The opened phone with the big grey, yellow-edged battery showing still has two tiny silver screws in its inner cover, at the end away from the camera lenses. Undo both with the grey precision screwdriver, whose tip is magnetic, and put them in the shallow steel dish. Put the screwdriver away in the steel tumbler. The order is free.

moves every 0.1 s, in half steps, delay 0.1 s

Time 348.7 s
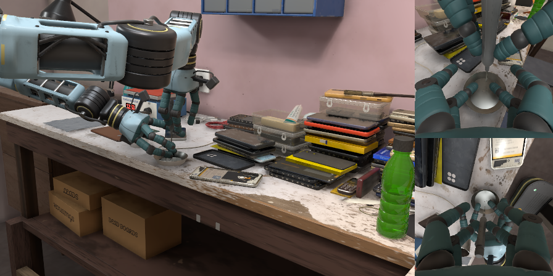C516 R483563509492599513457508410044t519470631i519530631m481510629r481486631e475516427 L480579513589542484483500402086t519552631i519449631m481482631r481518631e358536538

hold
hold
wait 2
R498492499 L489484496
R498486499501502498500 L475472493
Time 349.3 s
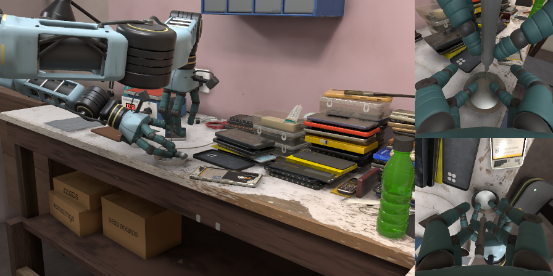C516 R483563509492599513457508410044t519470631i519530631m481510629r481486631e475516427 L480579513589542484483500402086t519552631i519449631m481482631r481518631e358536538

R501478496501510498500 L448464485
R501468496502522501500 L423466477
R496448499502540501500 L403474475
R489430507503554503500 L391482478
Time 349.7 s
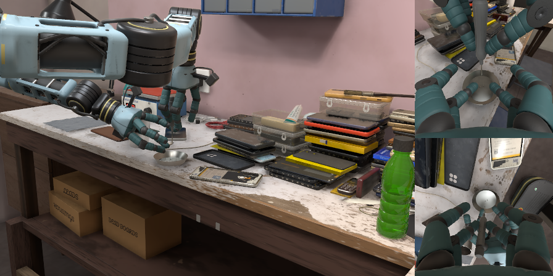C516 R484561509493599514453509412044t519470631i519530631m481510629r481486631e475515426 L474575511589543484483500402086t519552631i519449631m481482631r481518631e352536541

R474420518502562501500 L386490486
R459422532501566503500 L385492495e390510511
R445430546501568503500 L386492504e387504506
R435440557503568503500 L384494509e383498500
